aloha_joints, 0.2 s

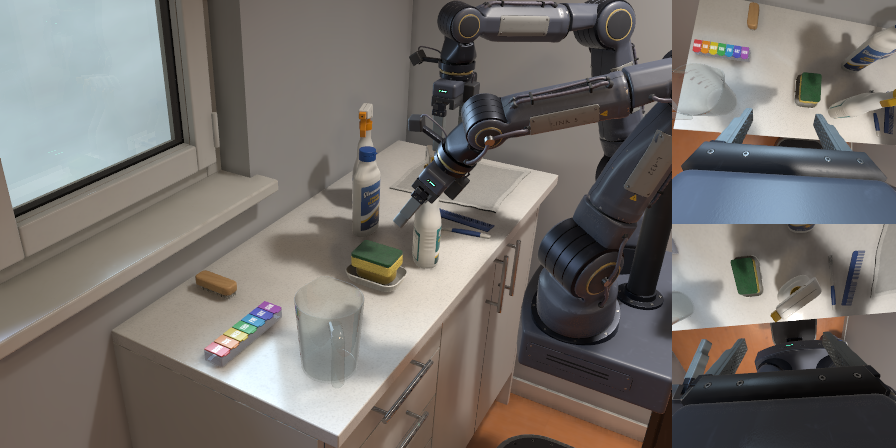R joints -55 32 -8 69 -9 94 48, 370 71 317, 0 0 -100, 0 -100 0, 110. L joints 56 -34 31 124 22 50 -36, 345 280 253, 54 -5 -84, 1 -100 7, 88. Torso joints 529. Camera -128 1298 813, 47 -75 -47, -85 -53 0
[0.974, -0.585, 0.548, 2.164, 0.376, 0.871, -0.631, 0.80, -0.960, 0.558, -0.136, 1.210, -0.160, 1.642, 0.845, 1.00, 0.529]

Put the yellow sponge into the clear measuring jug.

[0.866, -0.533, 0.541, 2.380, 0.504, 0.496, -0.714, 0.80, -0.960, 0.558, -0.136, 1.210, -0.160, 1.641, 0.845, 1.00, 0.529]
